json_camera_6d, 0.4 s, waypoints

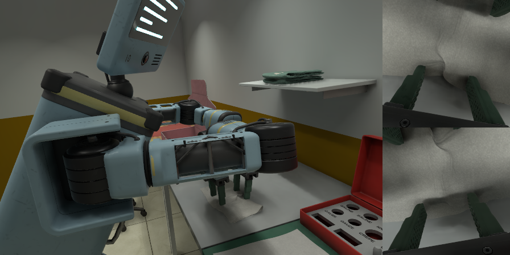R 91 239 835, 13 96 25, 36 19 -91, 56. L 181 230 869, -3 98 19, -37 -19 91, 56. Base. Camera 466, -10 -97 -24
{"right": {"position": [0.091, 0.239, 0.835], "rotation": [0.925, -0.210, 0.316, 0.356, 0.191, -0.915], "gripper": 0.056}, "left": {"position": [0.181, 0.230, 0.869], "rotation": [-0.929, 0.042, -0.367, -0.368, -0.190, 0.910], "gripper": 0.056}, "base": [0.000, 0.000, 0.000]}

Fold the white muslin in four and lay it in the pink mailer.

{"right": {"position": [0.096, 0.252, 0.839], "rotation": [0.925, -0.208, 0.317, 0.356, 0.192, -0.914], "gripper": 0.056}, "left": {"position": [0.182, 0.238, 0.870], "rotation": [-0.929, 0.033, -0.369, -0.368, -0.190, 0.910], "gripper": 0.056}, "base": [0.000, 0.000, 0.000]}
